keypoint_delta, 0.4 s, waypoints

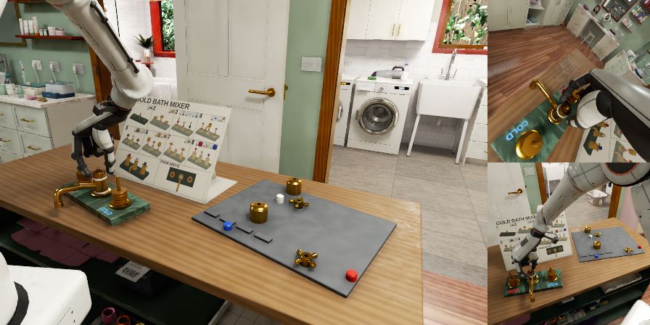R -411 361 851, 0 100 0, -95 0 33, 9, tips 0 46 176, 43 88 177, 9 63 99, -14 59 88, -31 58 79. Base. Camera 464, 1 36 93, 100 -2 0

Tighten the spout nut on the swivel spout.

R500500500492500503508500497t512513500i493486497m500500500r500500500l501500499 B500500500
